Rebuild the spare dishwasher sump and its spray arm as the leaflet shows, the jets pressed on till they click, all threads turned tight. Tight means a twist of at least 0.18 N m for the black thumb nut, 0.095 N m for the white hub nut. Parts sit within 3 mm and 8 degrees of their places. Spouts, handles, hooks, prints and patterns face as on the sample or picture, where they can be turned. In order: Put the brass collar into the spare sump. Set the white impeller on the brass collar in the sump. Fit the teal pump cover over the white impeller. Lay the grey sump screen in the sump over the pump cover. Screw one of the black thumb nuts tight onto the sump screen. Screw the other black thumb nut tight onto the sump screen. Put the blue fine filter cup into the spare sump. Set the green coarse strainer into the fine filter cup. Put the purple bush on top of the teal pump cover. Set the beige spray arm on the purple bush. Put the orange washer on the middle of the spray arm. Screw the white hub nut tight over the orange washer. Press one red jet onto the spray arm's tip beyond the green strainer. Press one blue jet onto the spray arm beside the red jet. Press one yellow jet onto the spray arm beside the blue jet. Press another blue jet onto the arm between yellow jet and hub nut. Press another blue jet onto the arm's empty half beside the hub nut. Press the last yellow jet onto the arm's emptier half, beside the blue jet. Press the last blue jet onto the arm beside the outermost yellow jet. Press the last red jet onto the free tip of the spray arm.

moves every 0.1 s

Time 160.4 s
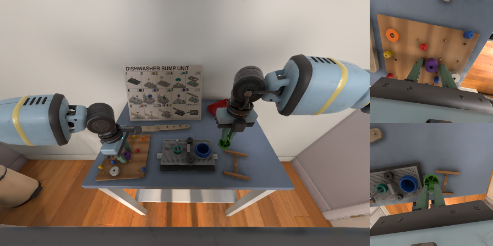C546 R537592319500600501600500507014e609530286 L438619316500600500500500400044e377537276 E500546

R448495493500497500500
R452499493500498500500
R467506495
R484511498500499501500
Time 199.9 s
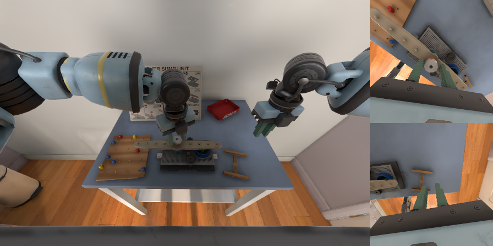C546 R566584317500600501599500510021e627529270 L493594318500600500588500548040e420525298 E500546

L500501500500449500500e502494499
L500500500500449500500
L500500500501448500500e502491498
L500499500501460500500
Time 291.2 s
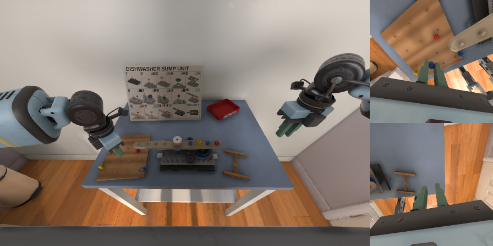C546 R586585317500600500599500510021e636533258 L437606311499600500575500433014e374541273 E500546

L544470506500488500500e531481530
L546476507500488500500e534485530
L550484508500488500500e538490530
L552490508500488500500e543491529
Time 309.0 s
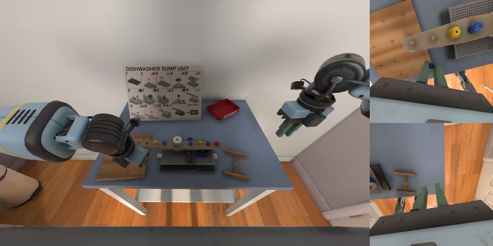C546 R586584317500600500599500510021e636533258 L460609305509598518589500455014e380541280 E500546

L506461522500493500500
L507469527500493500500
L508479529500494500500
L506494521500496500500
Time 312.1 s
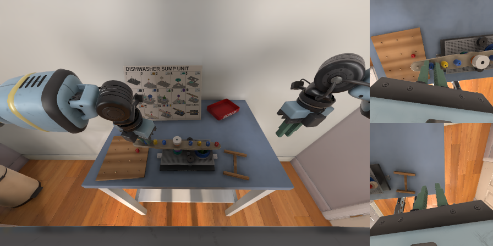C546 R586585317500600500599500510021e636533258 L464596319506598519594501467014e387535285 E500546

hold
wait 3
L499503500
L499507500500500499510
L499506500500500499509
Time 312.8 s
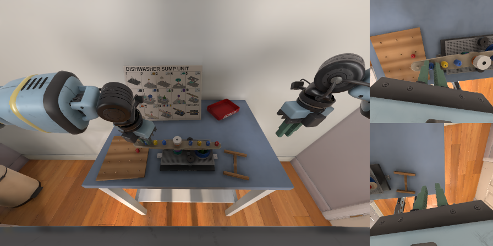C546 R586585317500600500599500510021e636533258 L464598319506598520594501467018e387536285 E500546

hold
hold
hold
hold
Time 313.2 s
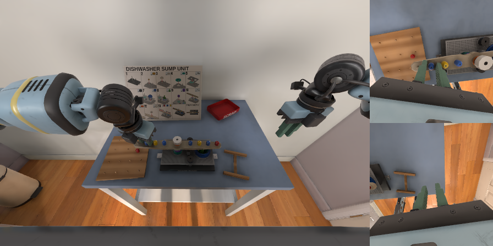C546 R586585317500600500599500510021e636533258 L463598319507598520594500467023e387537285 E500546

L499491501498499501500
L497483502495497502505
L492481505491495503500
L485486508488493504500
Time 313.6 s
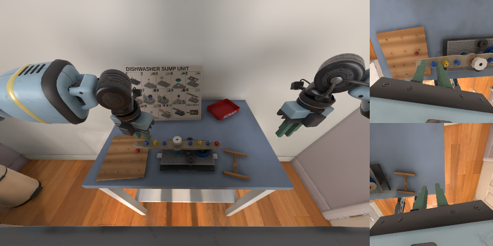C546 R586585317500600500599500510021e636533258 L461592320503599510596500472028e388534285 E500546

L482496509486492504500
L483505508485492503500
L484512508485491503500
L485516508485491503500
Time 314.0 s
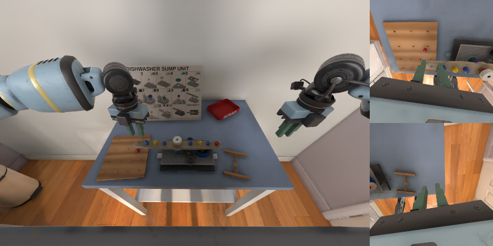C546 R586585317500600500599500510021e636533258 L454594323499600490599500483028e390535287 E500546

L486520507485492502500
L487524506485492502500
L489525504485492502500e511514508
L492525502486493501500e511513507
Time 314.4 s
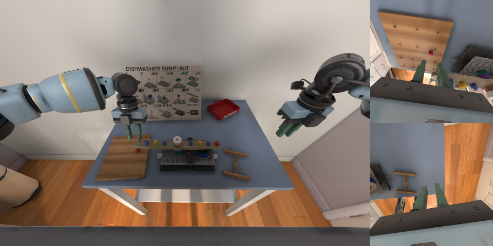C546 R586584317500600500599500510021e636533258 L448605326499594465600500497028e395541290 E500546

L496521499491495500500
L498516496496497500500
L499510496
hold
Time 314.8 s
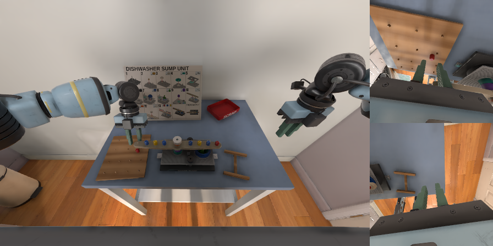C546 R586584317500600500599500510021e636533258 L447611325500591459600500501028e396545291 E500546

hold
hold
hold
L500509496
L501519492
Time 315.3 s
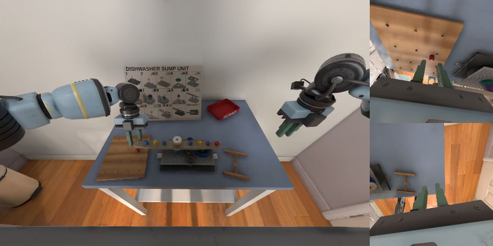C546 R586584317500600500599500510021e636533258 L447613323500591459600500501028e396546291 E500546

L500521491
L500516493
L500510495
hold
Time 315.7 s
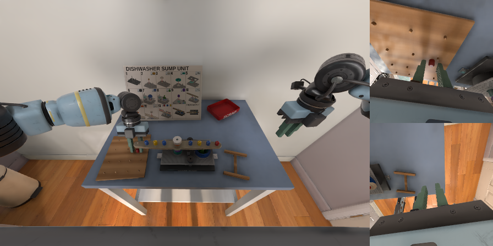C546 R586584317500600500599500510021e636533258 L448619321500591459600500501028e395550290 E500546

hold
hold
L500500500500500500480
hold
hold
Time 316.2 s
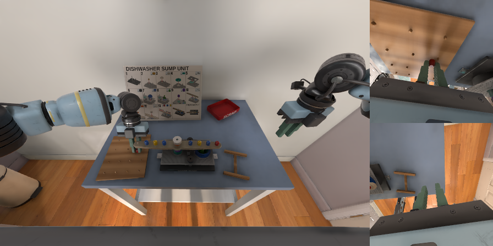C546 R586584317500600500599500510021e636533258 L448619321500591459600500501014e395550290 E500546

hold
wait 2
L500490503
L500479507
L500468512e504483503
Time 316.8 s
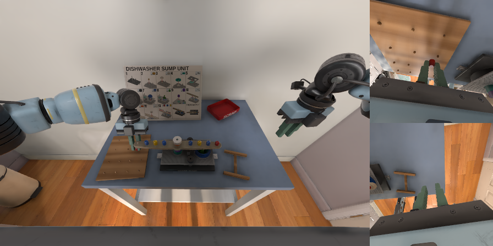C546 R586584317500600500599500510021e636533258 L448615322500591459600500501014e395548290 E500546

L501462513e506480504
L505460503e503480501
L511462490
L515468480
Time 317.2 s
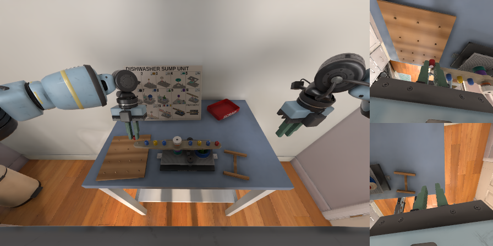C546 R586585317500600501599500510021e636533258 L450599323501591460600500501014e396540291 E500546

L515477477
L511491484
L505505493
L502508498
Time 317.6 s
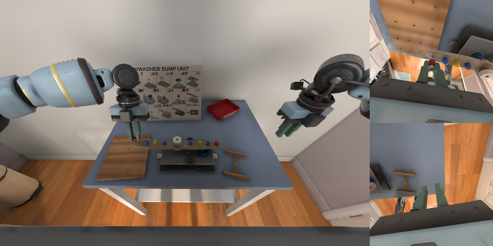C546 R586585317500600500599500510021e636533258 L455593317500591459600500501014e395538290 E500546

hold
L500500500
hold
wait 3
L500502500
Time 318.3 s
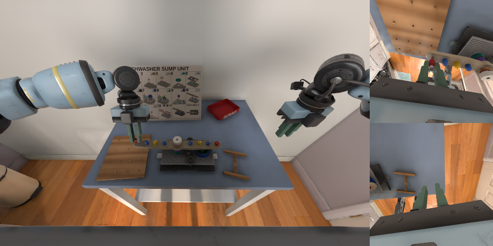C546 R586585317500600500599500510021e636533258 L455595317501591459600500501014e395538290 E500546

L500504500
L500505500
L500506500
L500508500500499498500
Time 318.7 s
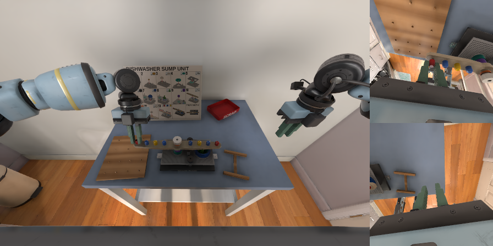C546 R586585317500600500599500510021e636533258 L455597317500591459600500501014e395539290 E500546

L499511500500499496500
L499514500499500496500
L499515500499500497500
L499511500500500499500
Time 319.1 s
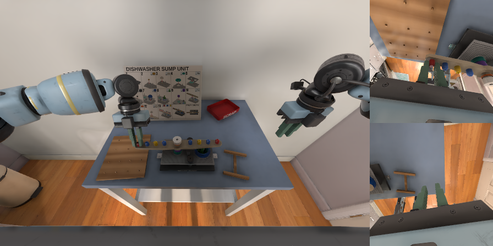C546 R586585317500600501599500510021e636533258 L455601317506591458600494501014e393543290 E500546

hold
hold
hold
hold
L499494500500500505500e504490502
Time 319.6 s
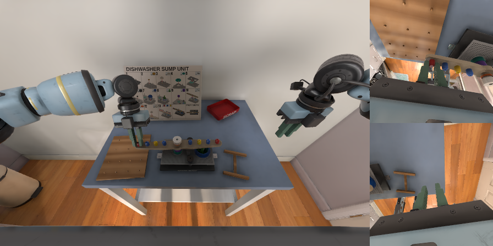C546 R586585317500600500599500510021e636533258 L455601317507591459600493501014e393543290 E500546

L499482500500500507500
L499484499500500505500
L500492499500500502500
hold
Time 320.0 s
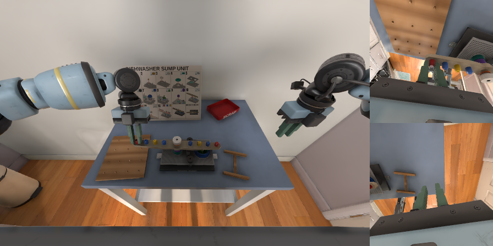C546 R586585317500600500599500510021e635533258 L455596316500591459600501501014e395538290 E500546

hold
hold
hold
hold
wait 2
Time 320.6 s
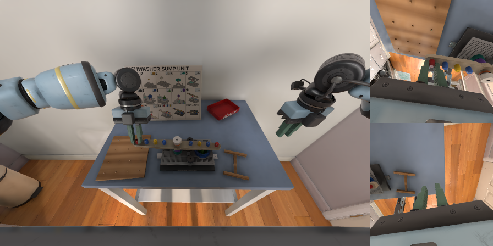C546 R586585317500600500599500510021e636533258 L455596316500591459600501501014e395538291 E500546

L498505500
L498510500500500499510
L499508500500500499509
hold
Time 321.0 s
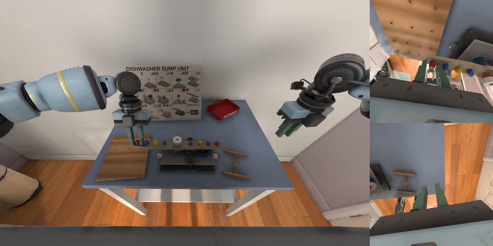C546 R586585317500600500599500510021e636533258 L455598316501591459600500501023e395540290 E500546

hold
hold
hold
hold
L499489499501500500500
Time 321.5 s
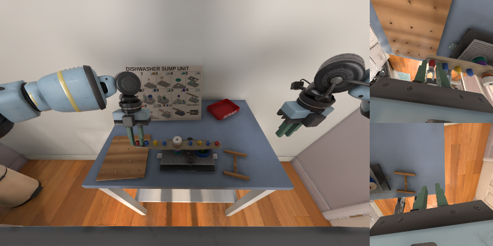C546 R586585317500600500599500510021e636533258 L455598316501591459600500501023e395540290 E500546

L497477497503500500500
L493466493506500500500
L489462488507500500500e482478485
L486462486508500500500e480478482
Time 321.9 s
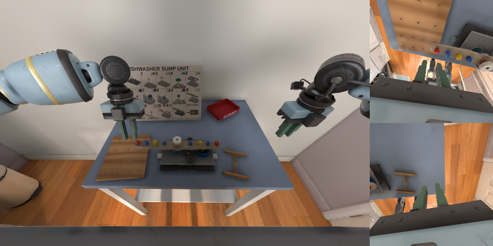C546 R586585317500600500599500510021e636533258 L452585314501594466600499501023e390533286 E500546

L487466487508500500500e482480482
L490474490505500500500e488487487
L494484494503500500500
L497493498
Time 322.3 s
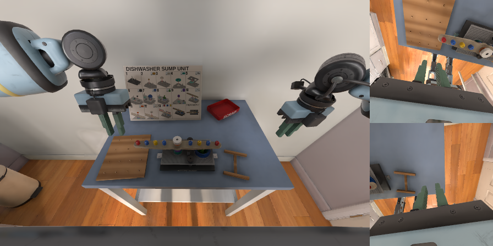C546 R586584317500600501599500510021e636533258 L448574309501597475600499501023e384527280 E500546

hold
L500500500
hold
hold
L506506503503500500500
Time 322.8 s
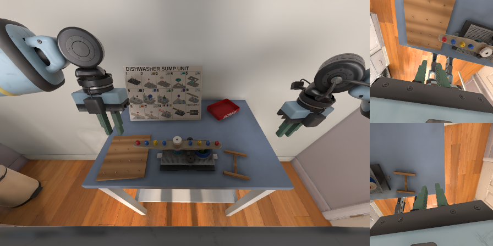C546 R586585317500600500599500510021e636533258 L448573309501597475600499501023e383527280 E500546

L513514507506501500500
L521522511509502501500
L526527515512502500500
L529529516513502500500
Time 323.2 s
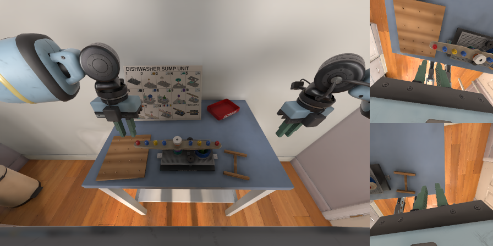C546 R586585317500600500599500510021e636533258 L454580313500599485600500499023e388529284 E500546

L526528514512502500500
L517525509508501499500e510506508
L507520504504500499500
L501511501
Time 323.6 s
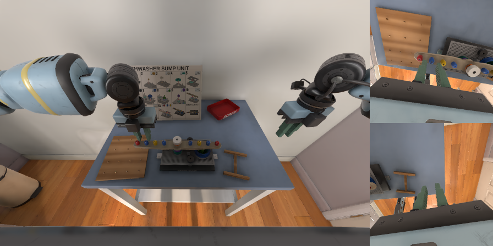C546 R586584317500600500599500510021e636533258 L463592318500600499600500498023e393532288 E500546

hold
L500500500
hold
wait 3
L500505500
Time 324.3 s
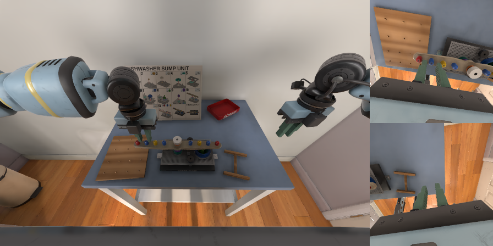C546 R586584317500600500599500510021e636533258 L464593318500600500600500498023e393532288 E500546

L500510500
L500512500
L500510500
L500507500
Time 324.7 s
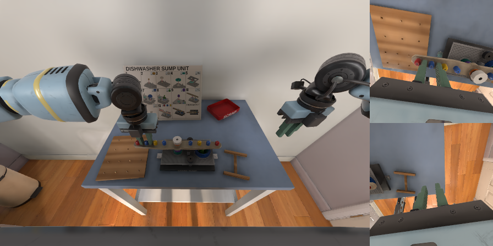C546 R586584317500600500599500510021e636533258 L463598318500600500600500498023e393534288 E500546

hold
L500500500
L500499500500500500485
hold
hold
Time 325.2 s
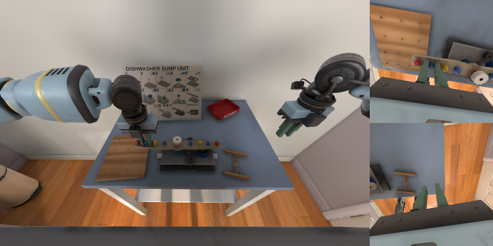C546 R586584317500600500599500510021e636533258 L463598318500600500600500498016e393535288 E500546

hold
hold
L500496500
L500492500
L500493500
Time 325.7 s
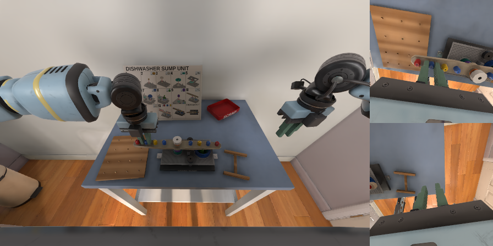C546 R586584317500600500599500510021e636533258 L464597318500600500600500498014e393534288 E500546

hold
hold
hold
hold
hold
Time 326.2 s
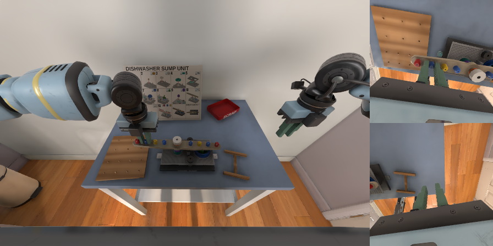C546 R586584317500600500599500510021e636533258 L464596318499600500600501498014e393534289 E500546

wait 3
L499497500
L499496500
hold
hold
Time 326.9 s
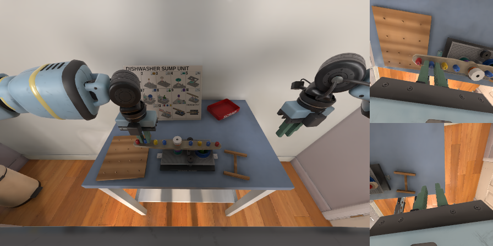C546 R586584317500600500599500510021e636533258 L463595318500600500600500498014e393534288 E500546

hold
hold
hold
hold
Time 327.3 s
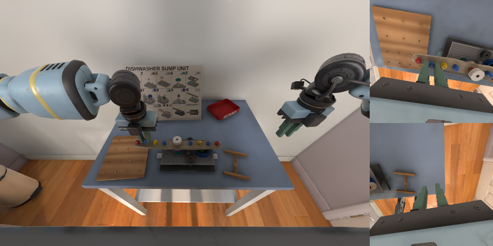C546 R586584317500600500599500510021e636533258 L463595318500600500600500498014e393534288 E500546

hold
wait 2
L500501500
L500502501501500500500
L500504501
